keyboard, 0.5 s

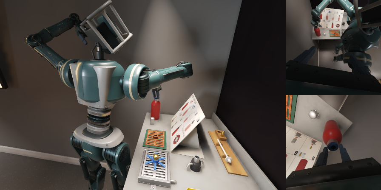R 130 366 1073, 21 97 15, -59 0 81, 36. L -362 -45 1005, 62 74 -26, -40 2 -91, 110. Base. Camera 573, 1 31 95, 100 -4 0

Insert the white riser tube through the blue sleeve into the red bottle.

R> a1 r10 s2 z11
